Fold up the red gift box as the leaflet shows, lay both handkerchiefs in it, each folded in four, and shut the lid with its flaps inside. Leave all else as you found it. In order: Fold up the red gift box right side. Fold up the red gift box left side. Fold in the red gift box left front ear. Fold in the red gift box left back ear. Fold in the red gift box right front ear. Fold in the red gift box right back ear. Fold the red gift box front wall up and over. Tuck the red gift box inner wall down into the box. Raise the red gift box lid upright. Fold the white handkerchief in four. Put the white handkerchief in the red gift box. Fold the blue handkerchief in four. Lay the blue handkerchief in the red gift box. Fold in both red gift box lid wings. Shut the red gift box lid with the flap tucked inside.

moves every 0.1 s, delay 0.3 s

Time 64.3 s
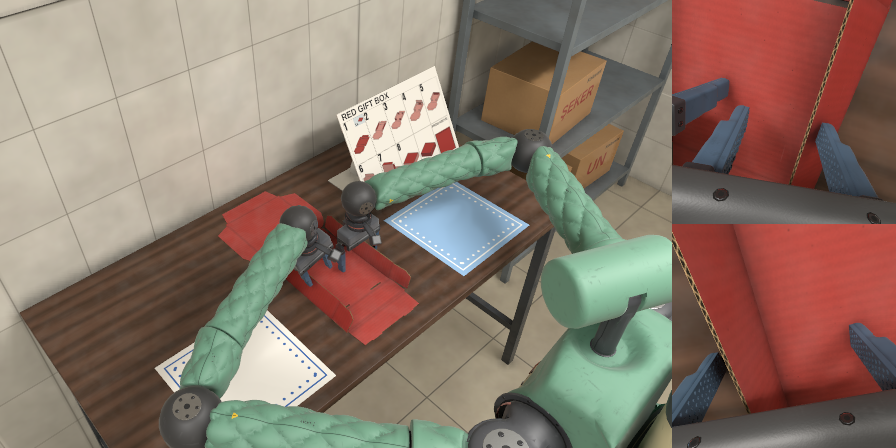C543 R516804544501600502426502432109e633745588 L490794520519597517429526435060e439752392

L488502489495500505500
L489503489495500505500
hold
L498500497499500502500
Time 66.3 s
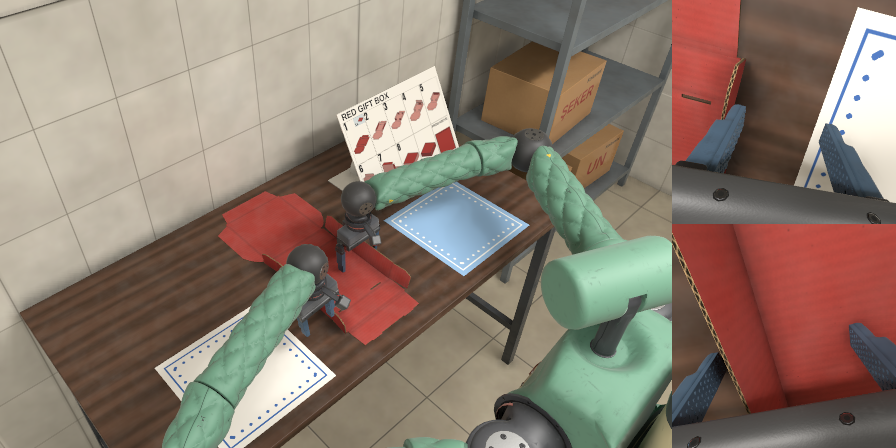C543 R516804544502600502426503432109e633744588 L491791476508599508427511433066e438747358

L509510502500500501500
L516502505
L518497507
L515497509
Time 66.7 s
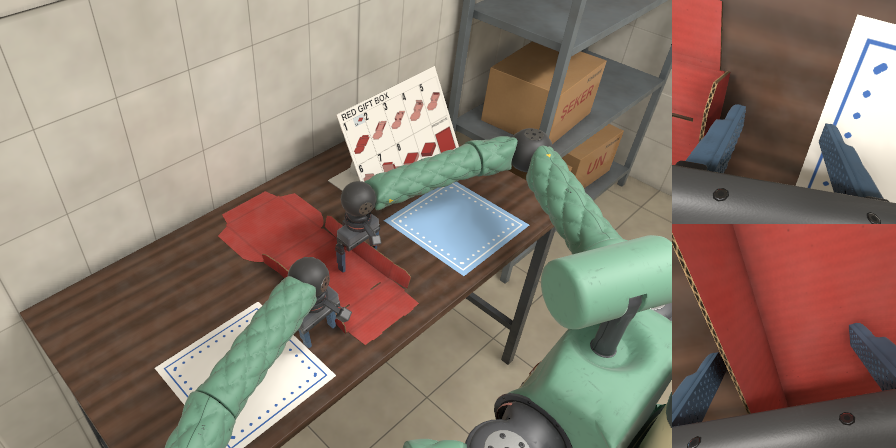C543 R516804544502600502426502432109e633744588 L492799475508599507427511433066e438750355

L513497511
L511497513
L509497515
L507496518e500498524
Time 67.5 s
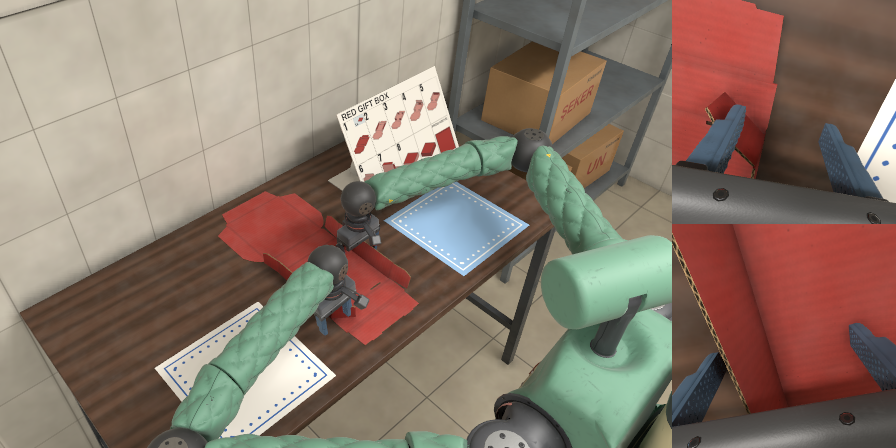C543 R516804544502600502426503432109e633744588 L501797485507599507427510433066e437749370

L489498513
L488499512500500500497
L489499514
L490499518
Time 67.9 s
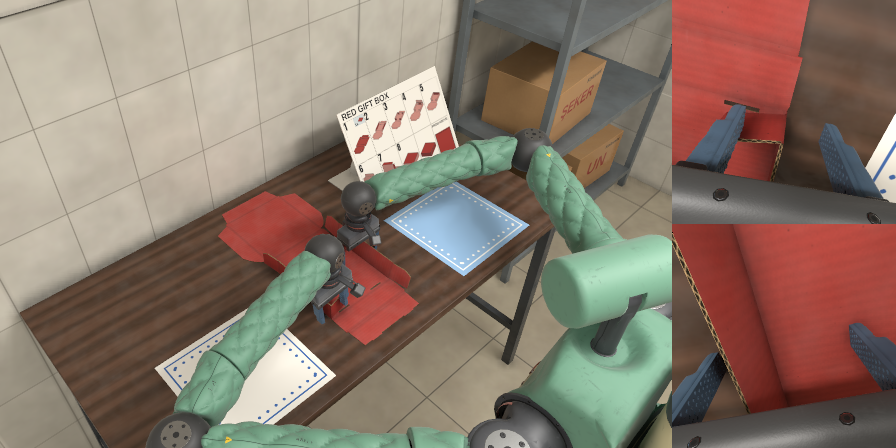C543 R516804544502600502426502432109e632744588 L498797493508599507427510433066e437748376

L494498515501500500497
L497499508
L498499502500500500497
L497499500
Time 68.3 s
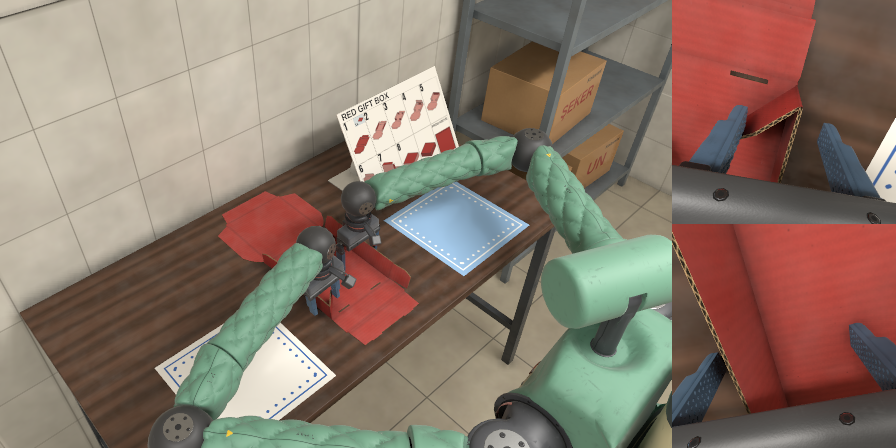C543 R516804544501600502426502432109e633744588 L494797499508599507427510433060e437749380

L498499500500500500497
L499499499
L500499499500500500497
hold
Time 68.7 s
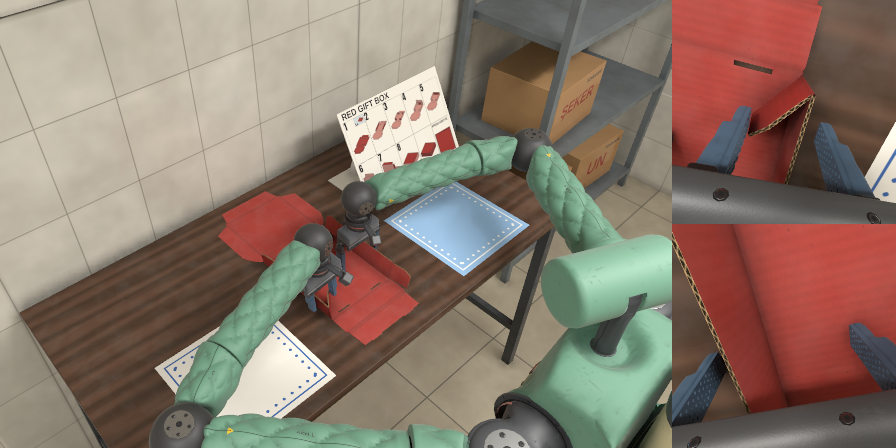C543 R516804544501600502426502432109e633744588 L493797500508599507427511433054e437749382

L501499499500500501497
hold
L500499499500500500497
L500499500
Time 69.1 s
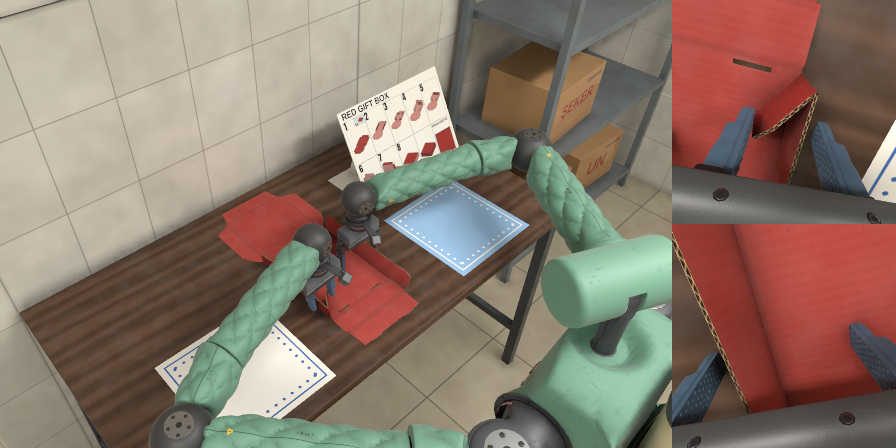C543 R516804544501600502426502432109e633744588 L492797500508599507427511433048e437749381

L500499500500500500497
hold
L501499499500500500497
hold
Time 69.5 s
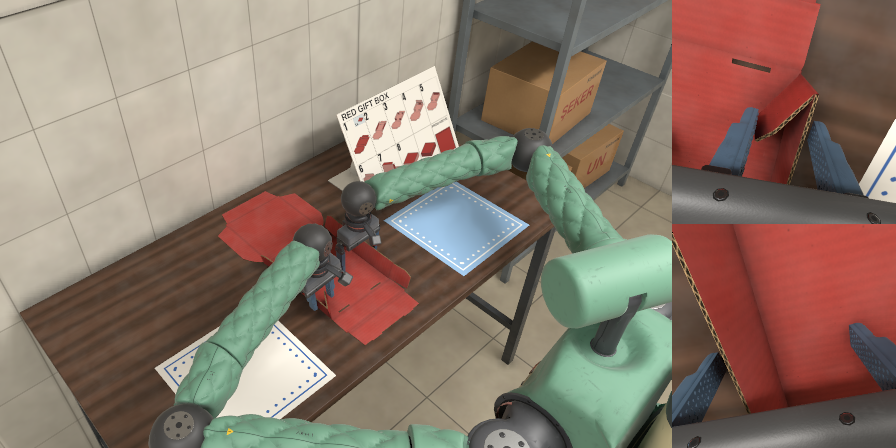C543 R516804544501600502426502432109e633744588 L492797500508599507427511433042e437749381

L500499499500500500497
L500499500
L500499500500500500497
hold
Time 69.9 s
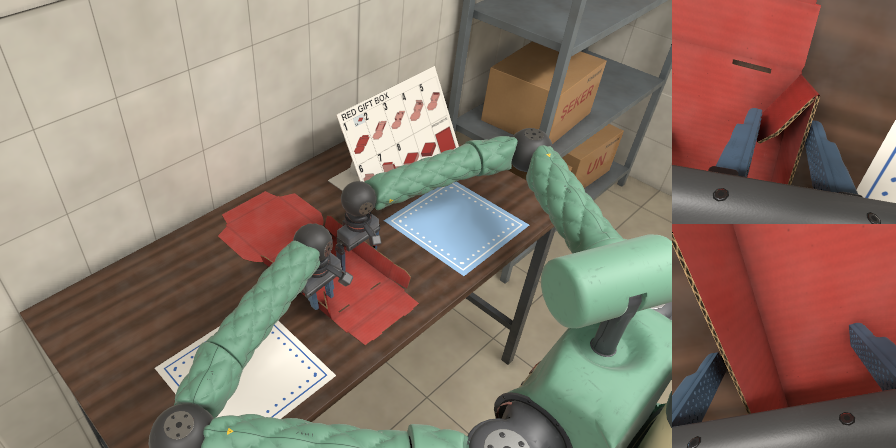C543 R516804544501600502426502432109e633744588 L493797500508599507426511433036e437749381

L501499499500500500497
hold
L501499499500500500497
hold
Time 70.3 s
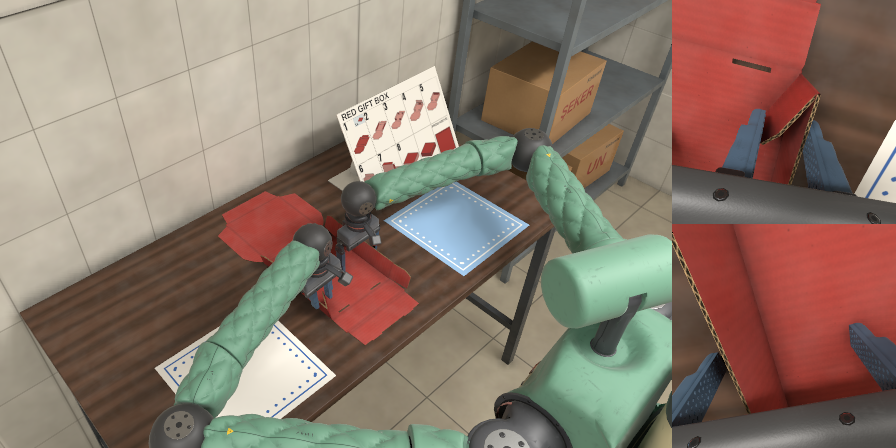C543 R516804544501600502426502432109e633744588 L492797500508599507426511433031e437749381

L500499500500500500497
hold
L500499500500500500497
hold
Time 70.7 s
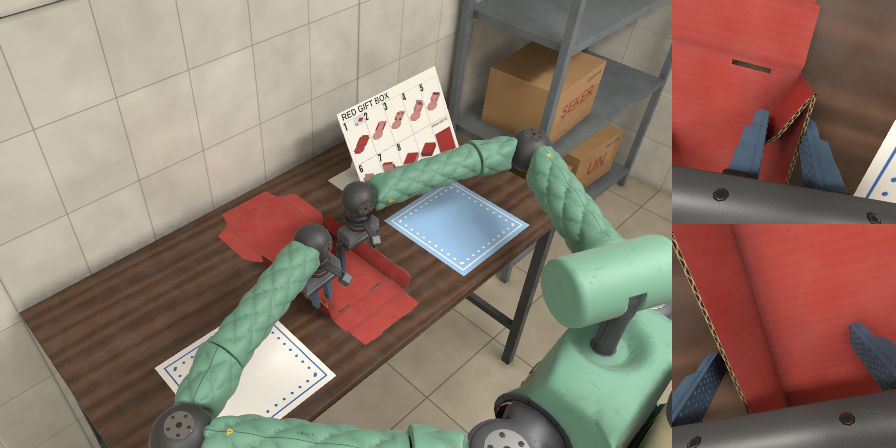C543 R516804544501600502426502432109e633744588 L493797500508599507426511433025e437749381

L501499499500500500524
L502499500e501498505
L502498502500500500540
L499496504
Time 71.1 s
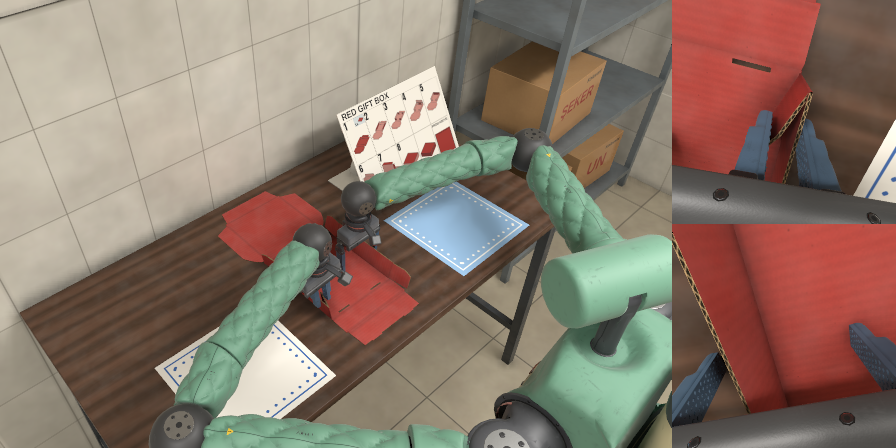C543 R516804544501600502426502432109e633744588 L492797500508599507426511433022e437749381

L494493506
L482485512
L469476521
L461479525
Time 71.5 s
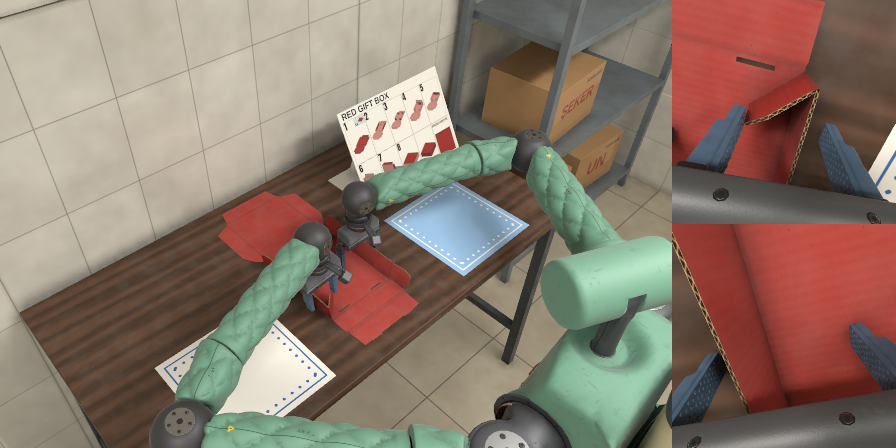C543 R516804544501600502426502432109e633744588 L492796502508599507426511433065e438748382

L458491522e501500511
L456499520e501501510
L456500519e501503511
L455501520e502504515
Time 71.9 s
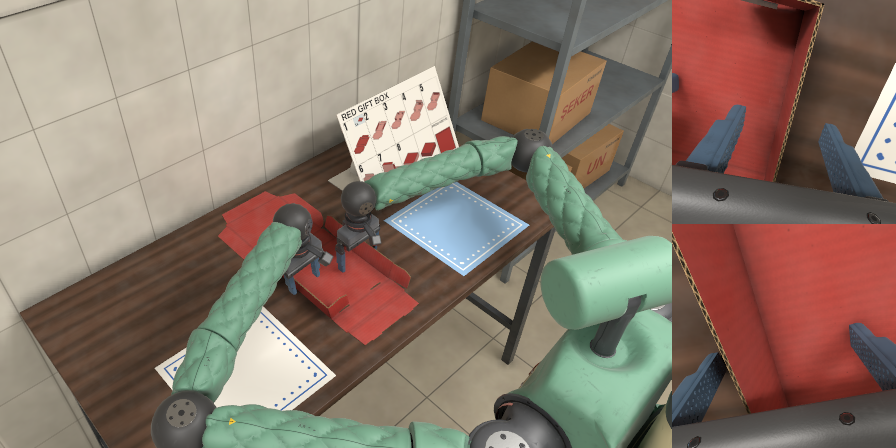C543 R516804544501600502426502432109e633744588 L479789510509599507426511433065e438746385

L456500520e503502517
L456501521
L457499520
L469505514
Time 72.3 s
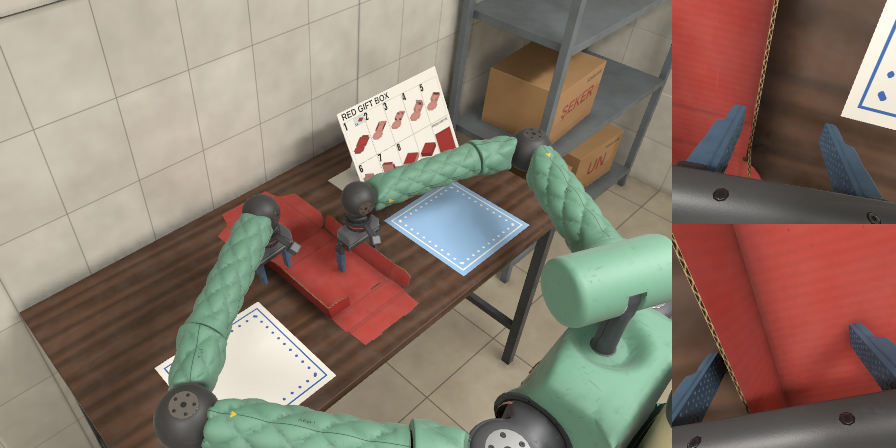C543 R516804544501600502426502432109e633744588 L460790518509599507426511433065e438745389

L487513506
L498518500
L501519499
L503513505
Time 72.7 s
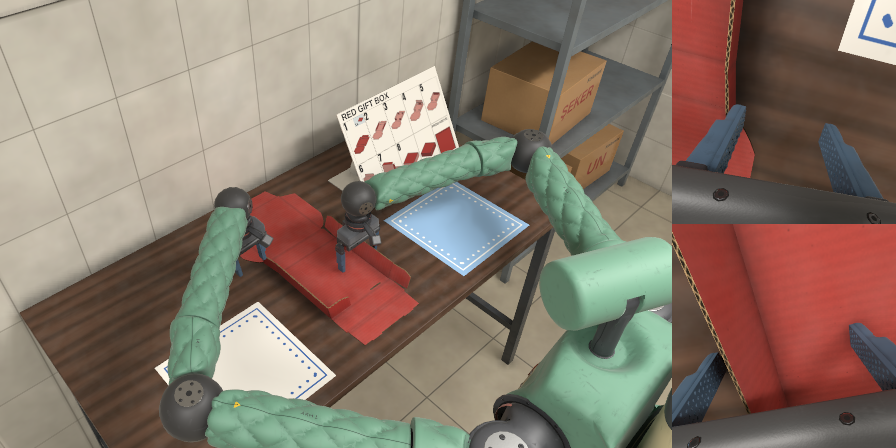C543 R516804544501600502426502432109e633745588 L445792525509599507426511433065e439747395

L506504513e503502517
L509498516
L511497514
L513499511
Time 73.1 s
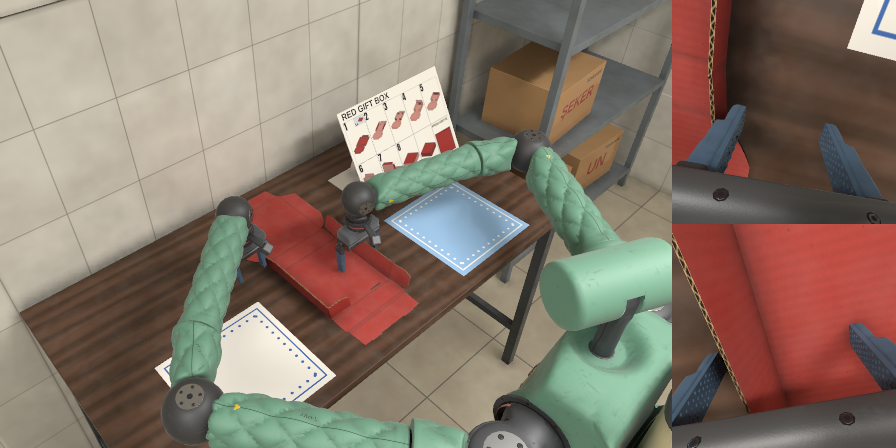C543 R516804544501600502426502432109e633745588 L446799527508599507426511433065e439750396

L513496510
L516496507
L519496505
L521496500
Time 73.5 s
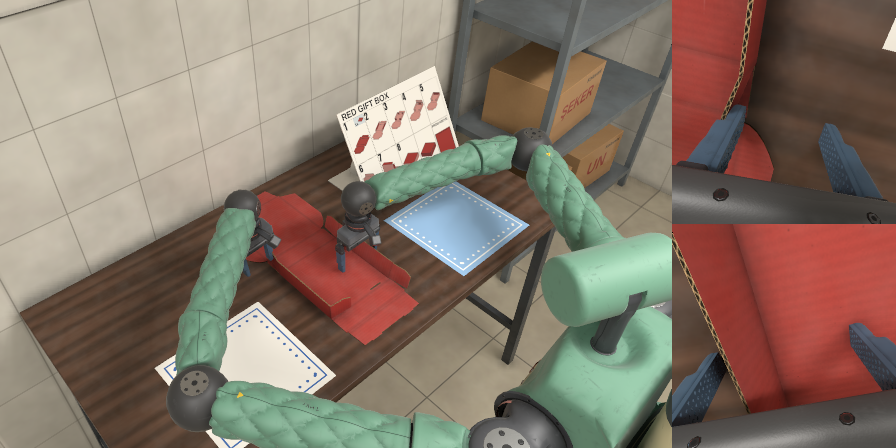C543 R516804544501600502426502432109e633744588 L450798532508599507426511433065e441749401

L522497496
L520498492e500500499
L518498490
L514498487
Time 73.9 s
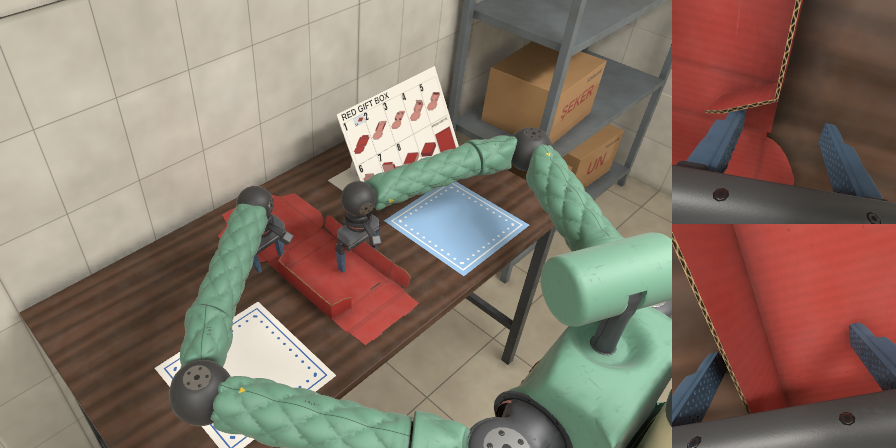C543 R516804544501600502426502432109e633744588 L458797534508599507426510433065e441749404

L512498486500500500483
L513499486
L517499487500500500467
L516499490
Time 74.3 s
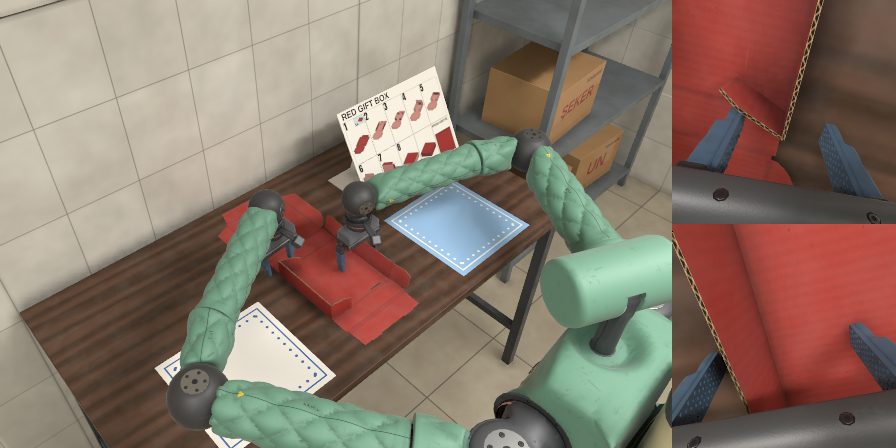C543 R516804544501600502426502432109e633744588 L464797530508599507427510433065e441748401

L510499494500500500478
L504499496
L502499496
hold
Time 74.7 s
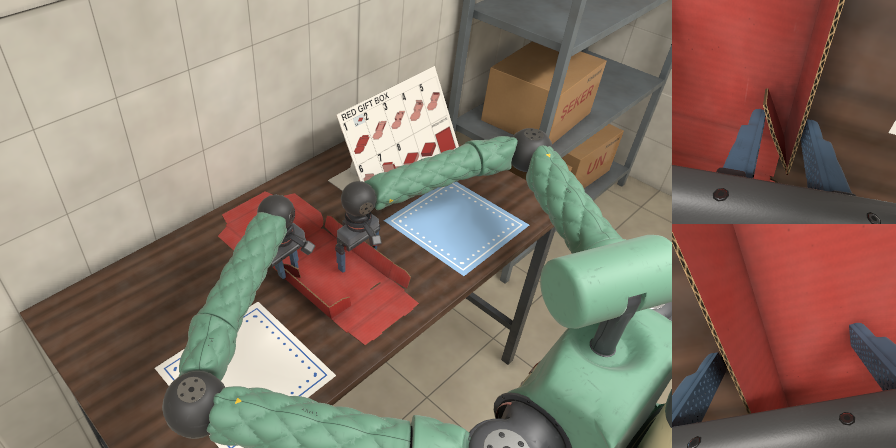C543 R516804544501600502426502432109e633744588 L470797525507599507427510433023e440749398

hold
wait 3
R501500499 L502499500500500500525
R503493499502500498488 L503498500500500500540
R511481499500500501500 L506497495500500500540
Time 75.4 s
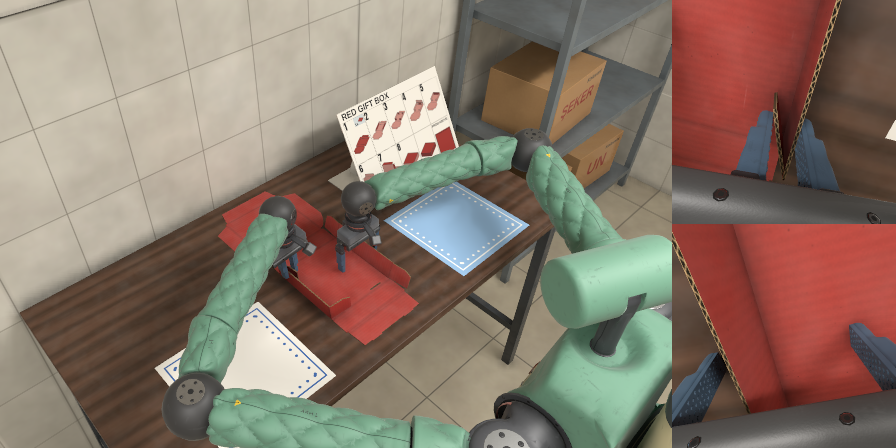C543 R516804544501600502426502432109e633744588 L471797524507599507427510433020e440749397

R520469500496500504475 L509496489500500500537e499500496
R525463500494500506500 L513498486499500502500e500496499
R526467499494500507495 L515500486497500504515e501497504
R529481494495500505500 L516504486495500505500e502500509
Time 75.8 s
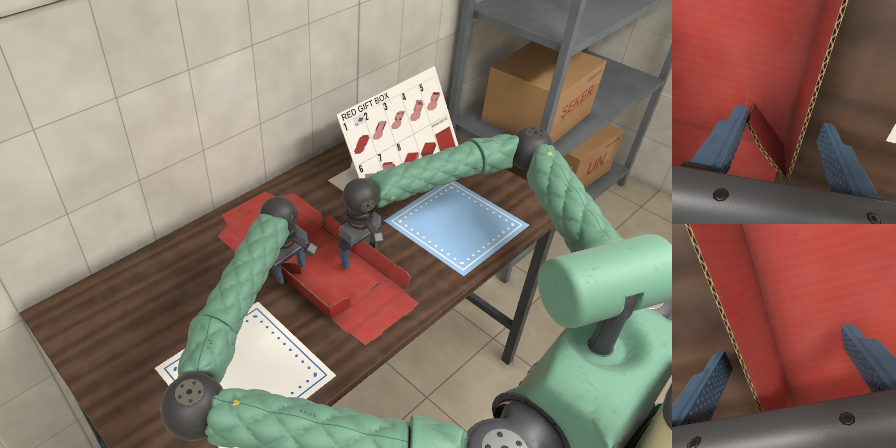C543 R518800544501600501426501432087e634743588 L472797523508599507427510433072e440749397

R532494490496500504495 L515503486494500506514e502497509
R534502486497500503500 L516504486495500506500
R535503485497500503496e533509501 L515503486495500505500
R534502484497500503500e532507500 L510508491
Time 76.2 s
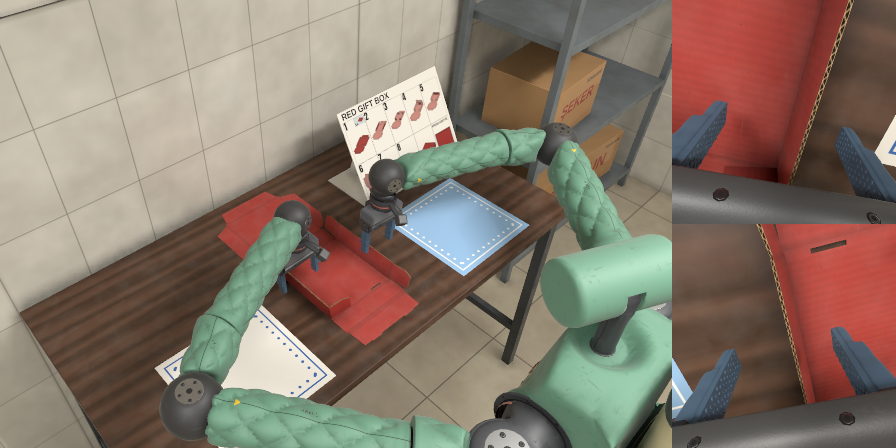C543 R529789543492599493427490432075e650741590 L478797518502600502426503432106e439747395

R534502485497500503495e533507499 L504514496
R535503485497500502500 L501516499
R532503486497500502500 L500510499500500500500
R520510490 L500506499
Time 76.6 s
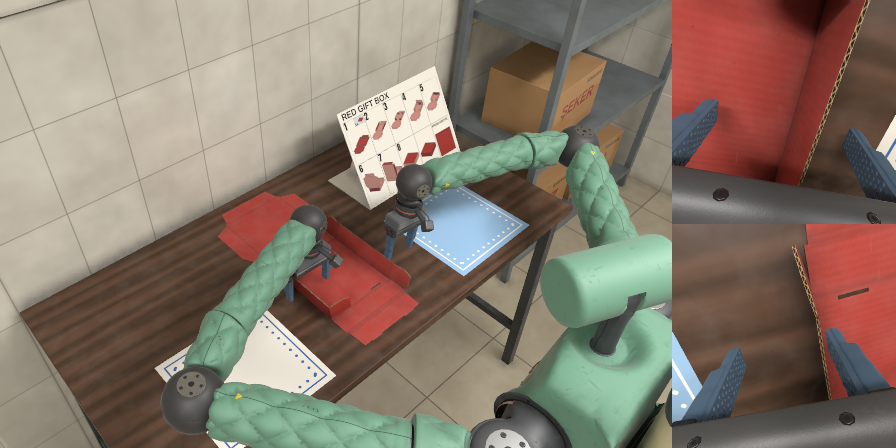C543 R543791537487599489428483433066e665743590 L483800513496600497426495432109e440745397

R508517495 L500506499
R500521498 L500507499
R498519498500500500500
R497510492
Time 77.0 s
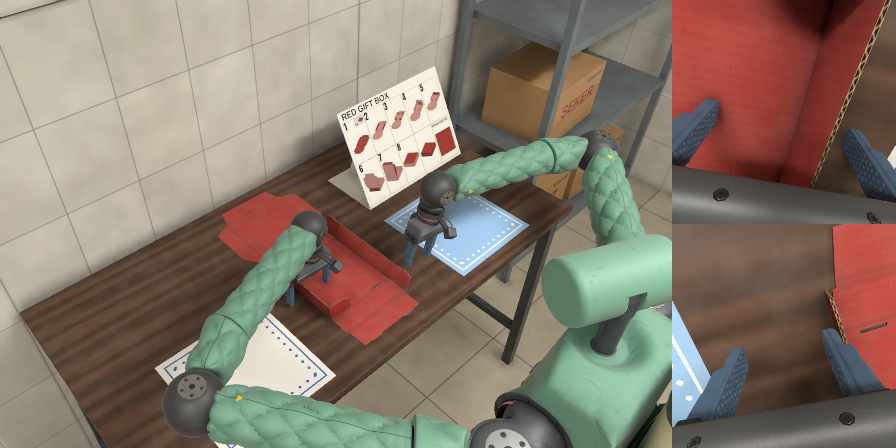C543 R554794533485598486428479434066e678747589 L483804514496600497427496432109e440747397

R494500486e485498502
R491495483
R490495485
R489495488
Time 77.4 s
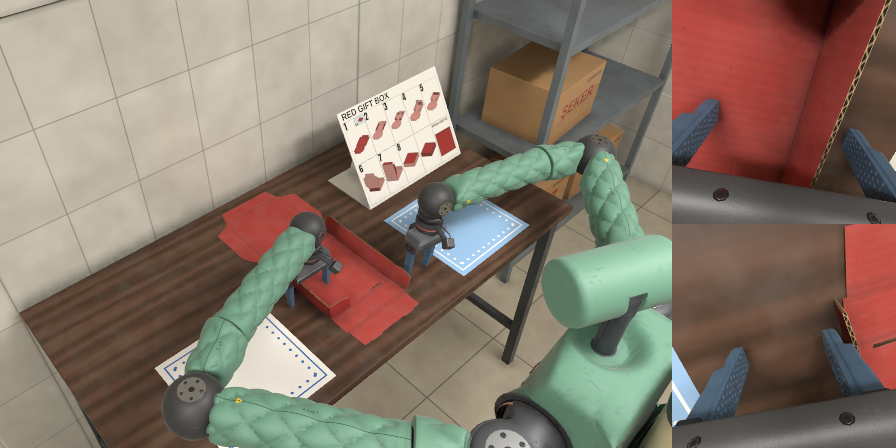C543 R553801531485598486428479434066e677750589 L483804514498600498426497432108e440748396

R486495490
R483495493
R481495495
R480496499
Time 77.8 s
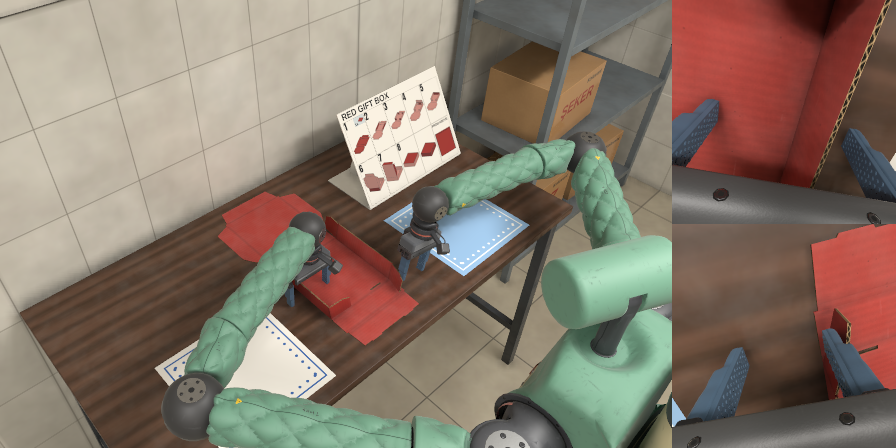C543 R549799525485598486428480434066e670748590 L483804514498600498426498432108e440748396

R480496503
R482497508
R484497510e487501500
R488498512e492501500
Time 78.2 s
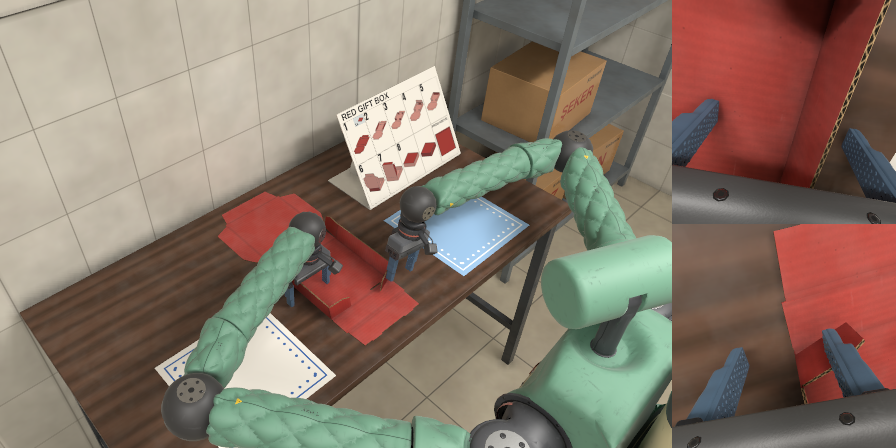C543 R541798524485598486428480434066e661748591 L483804514498600498426498432109e440748396

R490499513500500501482e496500500
R487499512
R484498511500500500472
R486498508
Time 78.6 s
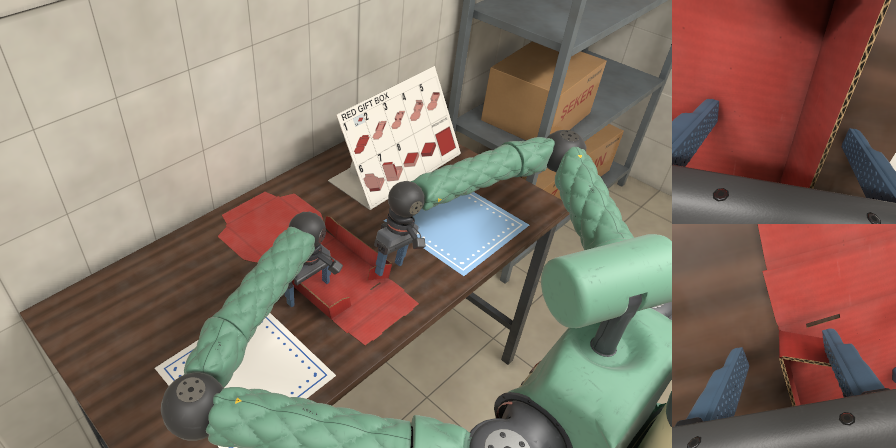C543 R535797529485598486428480434066e657747591 L483804514498600499426498433109e440748396

R492498504500500500487
R498498503
R500499503
hold
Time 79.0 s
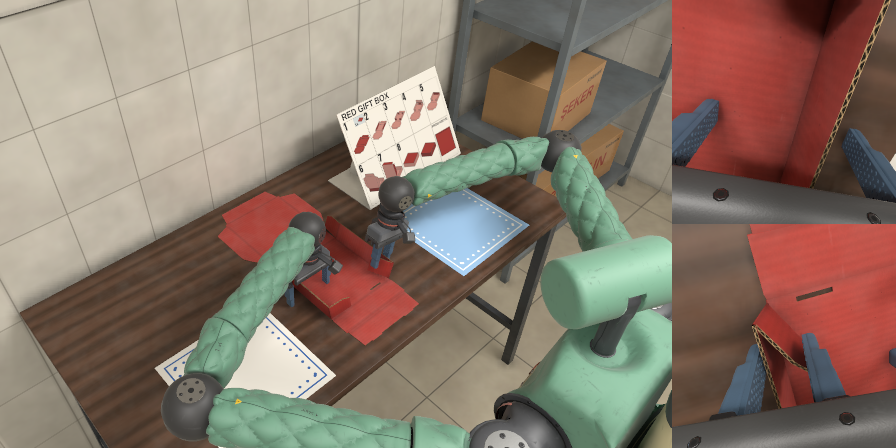C543 R529797533485598486428479434023e653747590 L483804514498600499426498433109e440748396

hold
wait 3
R499499498501500500527
R498498498501500500540
R496496503500500500540
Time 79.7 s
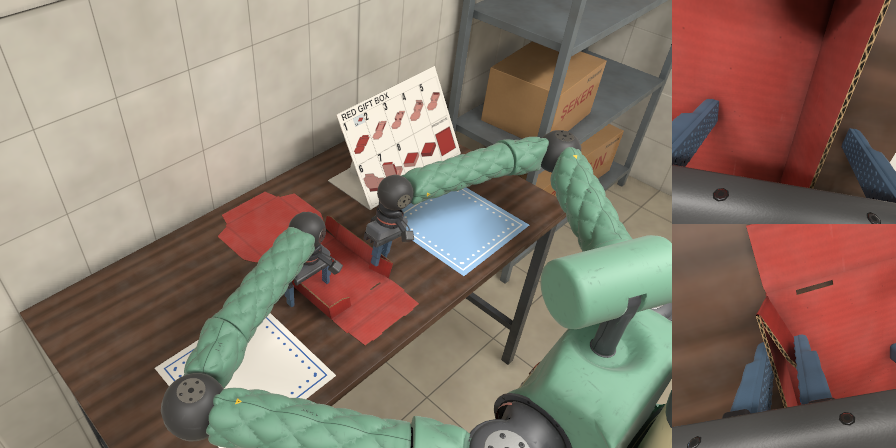C543 R529797534485598486428479434020e653748590 L483804514498600499426498433109e440748396

R494492510500500500536
R488483524
R482476537
R480482544e490495499
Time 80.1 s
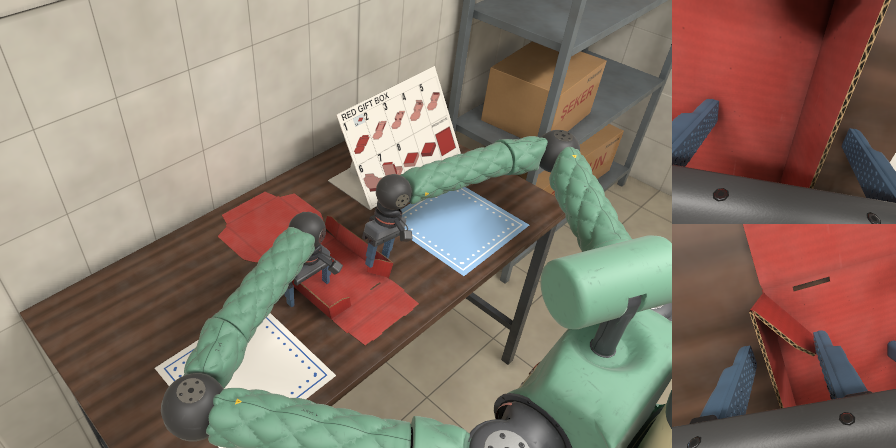C543 R528796535485598486428479434062e652747590 L483804514498600499426498433109e440748396

R483494544e490500499
R484501545e492505500
R483501546e490507500
R483501545e485503499
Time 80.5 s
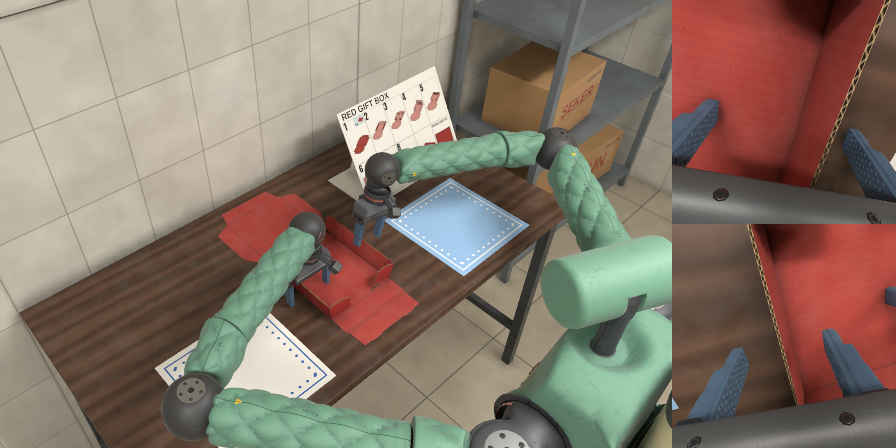C543 R521790550485598486428480434066e651745590 L483804514498600499426498433109e440748396

R484502544
R483501545
R484502542
R490510526
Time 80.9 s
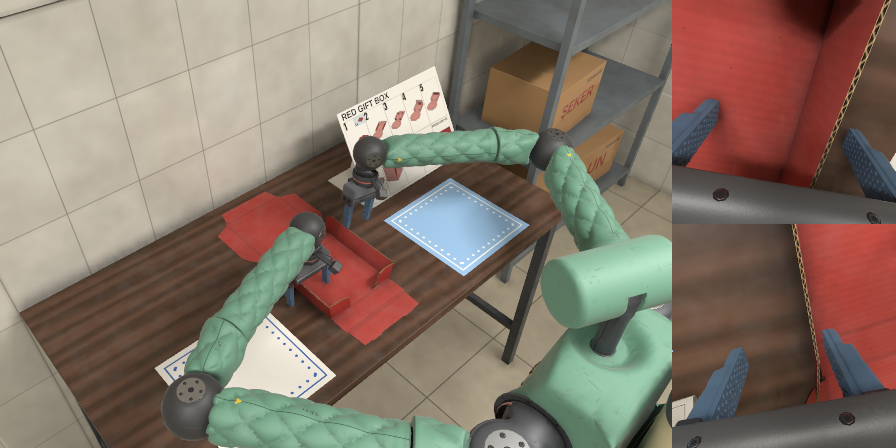C543 R513791569485598486428479434066e648746590 L483804514498600499426498433109e440748396

R497517509
R500520500
R499518499
R493510496
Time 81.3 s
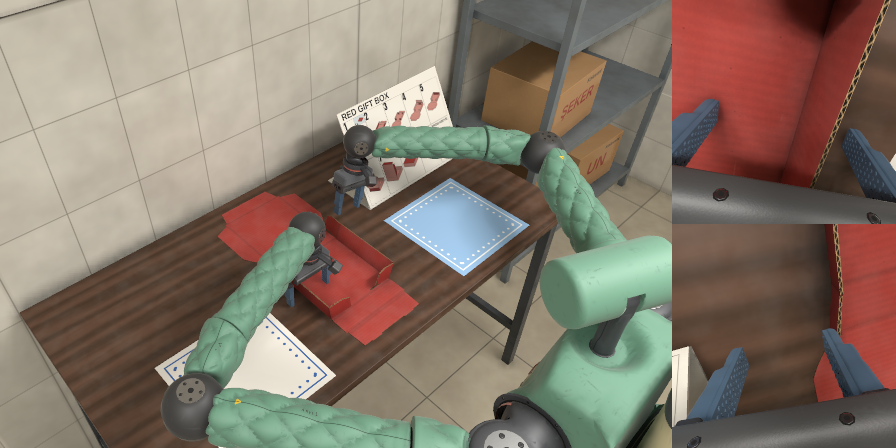C543 R508794583485598486428479434066e643747590 L483804514498600499426498433109e440748396

R486501494
R483496492e479499497
R486495491e481499497
R488495488e483500497
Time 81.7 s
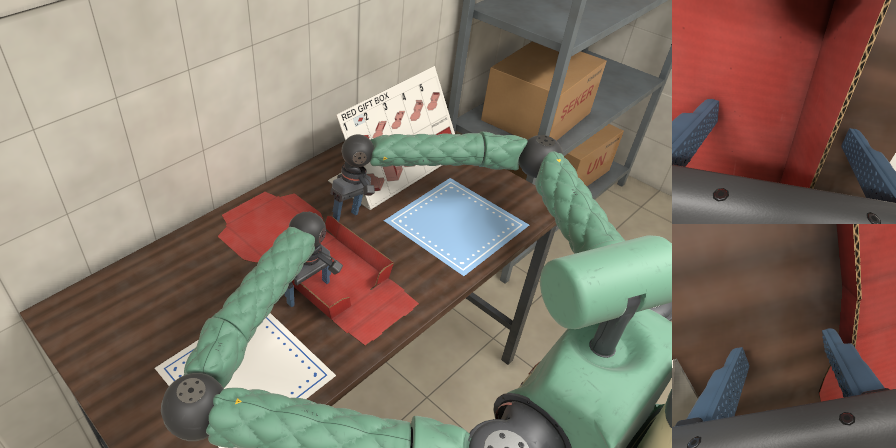C543 R506800582485598486428479433066e642751590 L483804514498600498426498433109e440748396

R490496486e484502497
R492494484
R495494481
R499495478
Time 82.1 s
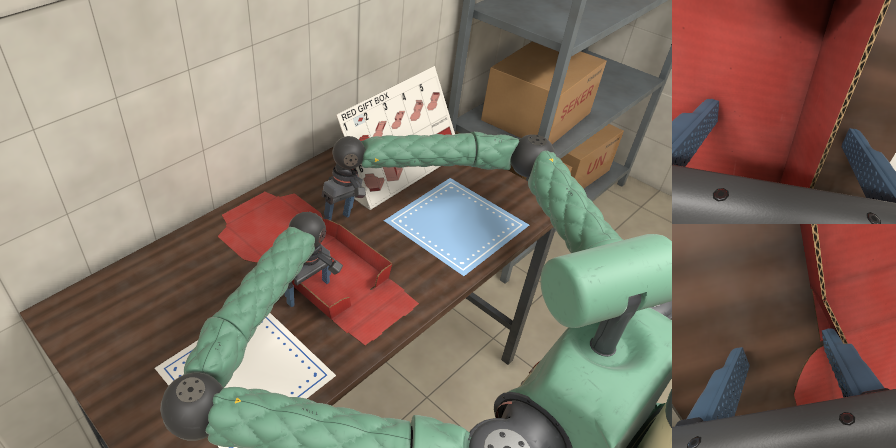C543 R500799578485598486428480434066e636750589 L483804514498600499426498433109e440748396

R503496478
R507497480
R510498482
R512499486
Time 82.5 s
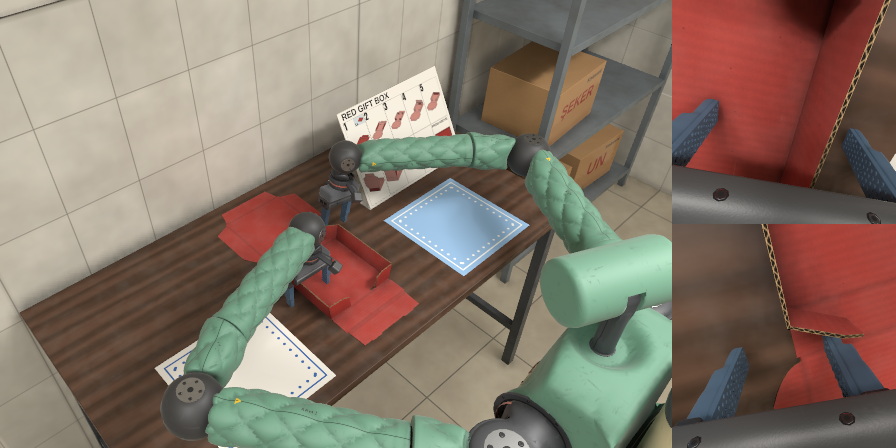C543 R499798571485598487428480434066e633749588 L483804514498600499426498433109e440748396

R513499487499500500482
R512498485
R511498481500500500466
R507498485
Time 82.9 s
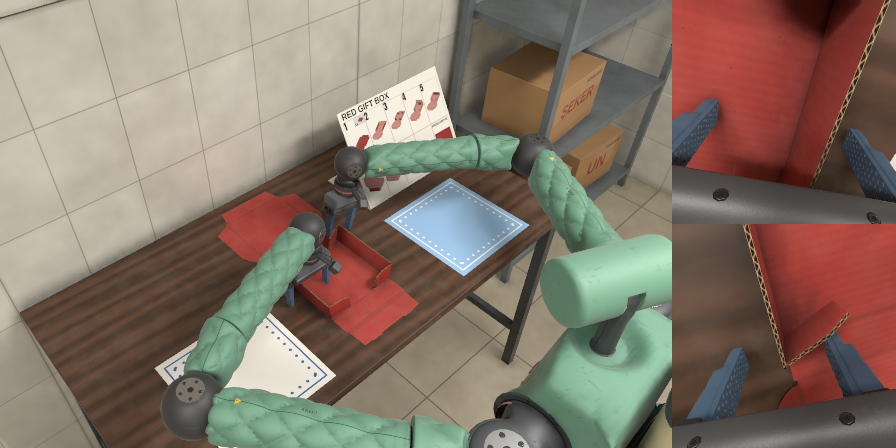C543 R503797564485598487428480434066e636749589 L483804514498600499426498433109e440748396

R505498491500500500480
R504499497
R504499498
Re496500499
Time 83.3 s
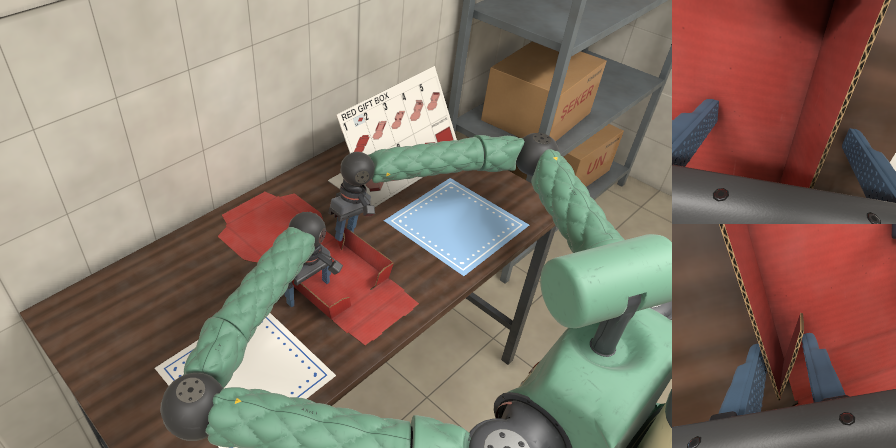C543 R506797558484598487428480434022e639749589 L483804514498600499426498433109e440748396

Le502502509
hold
hold
hold
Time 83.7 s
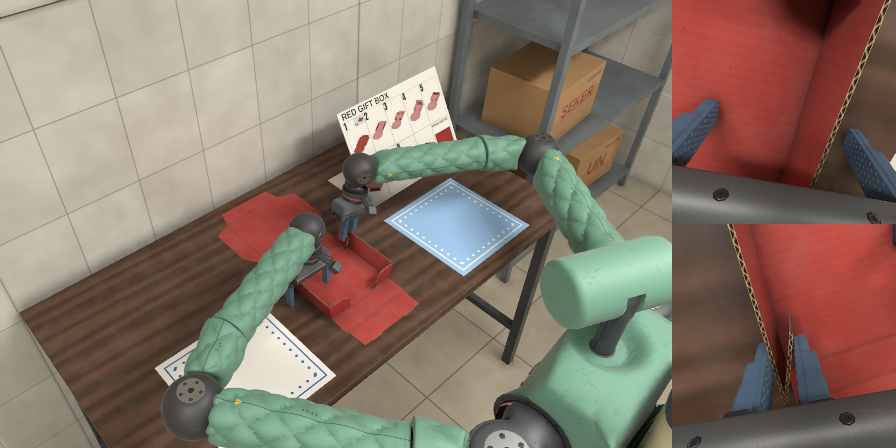C543 R507797558484598486428479434019e640748589 L483804514498600499426498433109e440748396

hold
hold
R499499498500500500527 L501487497499500501497
R499498496500500500540 L501469496500500500492
R505494493500500500540 L503458495501500500500
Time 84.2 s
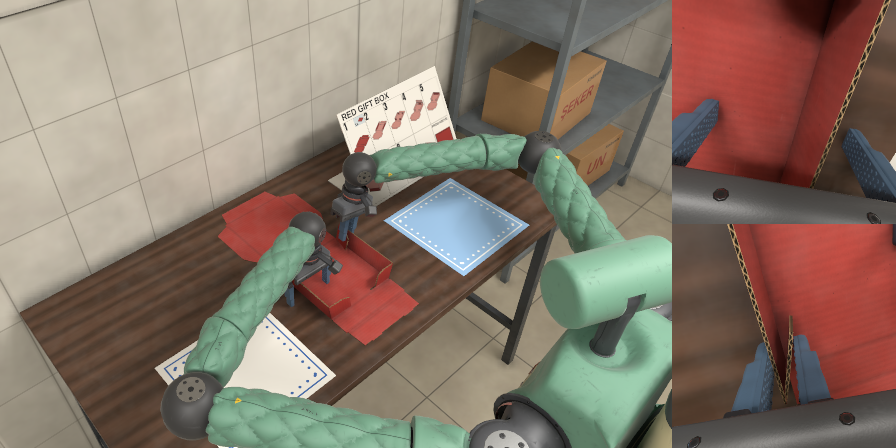C543 R507797558485598486428479434019e640747589 L483804514498600499426498433109e440747396

R512489491500500500537 L504461494501500499497
R517481490 L506473494501505499500
R517476489 L507485494501510499497
R508480489499500497500 L510492493500513500500e500499501
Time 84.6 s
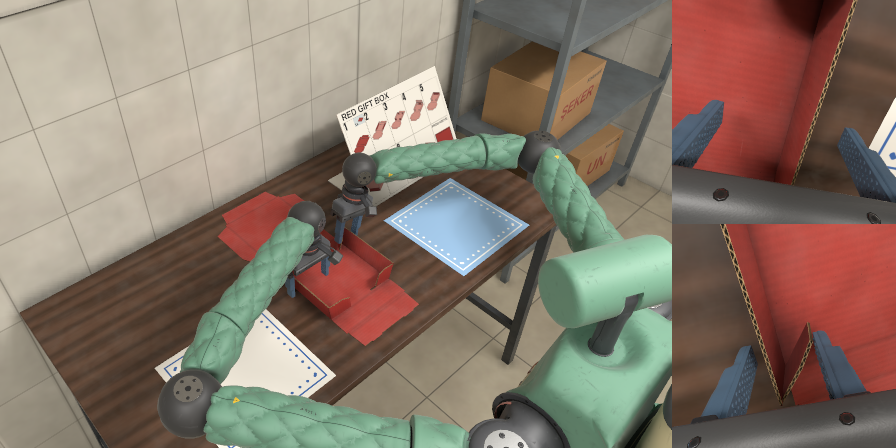C543 R508796556485598486428479434061e640747589 L484793513499600500426499433098e440744395

R498489489498499493505 L511493492500515500497e500499501
R491495489497499491500 L514493491500516500500e500499501
R490496488497499490503 L516494490500516500497
R489496487497499490500 L519494489500516500500
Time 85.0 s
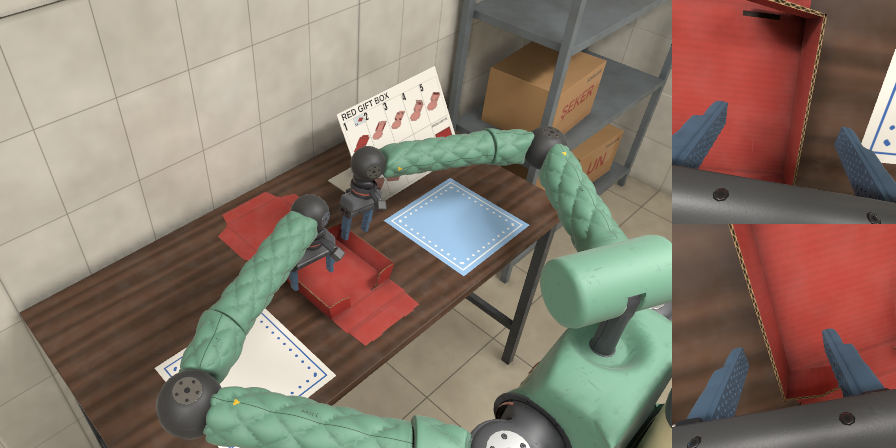C543 R513788552487598485427480434071e643744589 L487787510500600500417500444092e439741393

R488496486497498491500 L520494488500516500497
R486498483497498490500 L521496488500516500500
R483500481497499490504 L521496489500516500497
R477502478497500490500 L522497489499517500500
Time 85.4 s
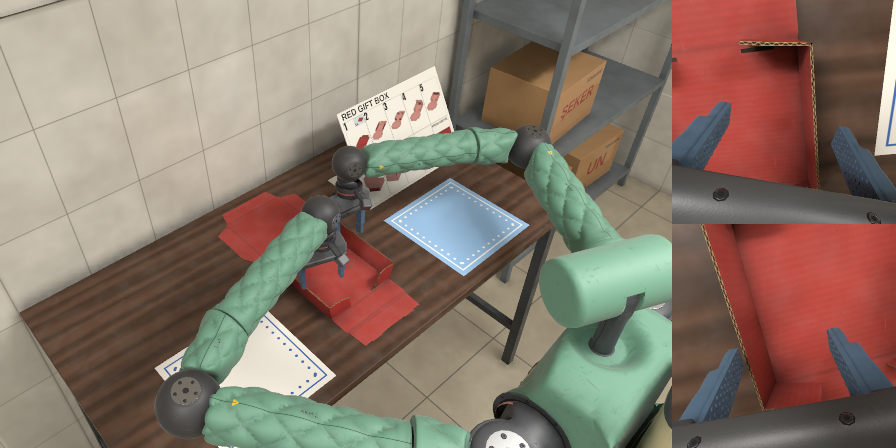C543 R508787547501598481426488433074e632741587 L494785506500600501407500464086e439740393

R475504477496500490500 L522497489499517500497
R479506479496499490500 L521498490500517500500e501501505
R486509485497499491500 L520498491500517500497
R494514491498500495500 L521499492500517500500
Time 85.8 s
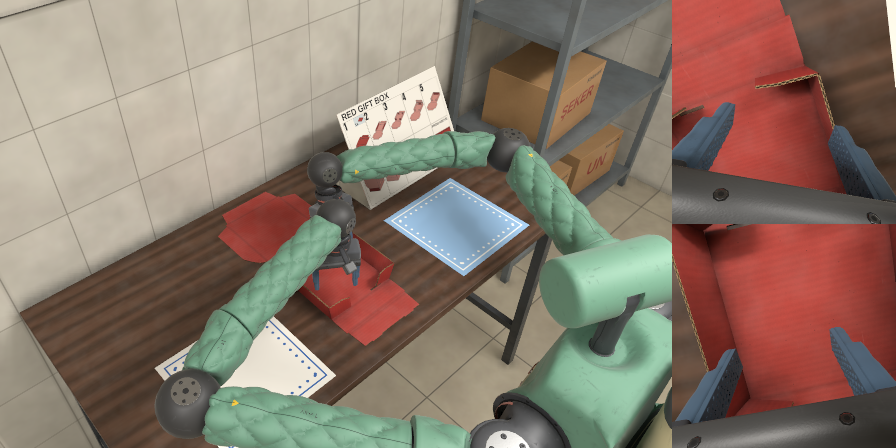C543 R500788539515596476426495433078e617741583 L502784502500600500401500488080e439740393

R499519497499500499503e491511497 L522500493500516501497
R502525501 L522501495501516501500
R502526501 L522501495501516501497
R501521500 L521503496501516501500
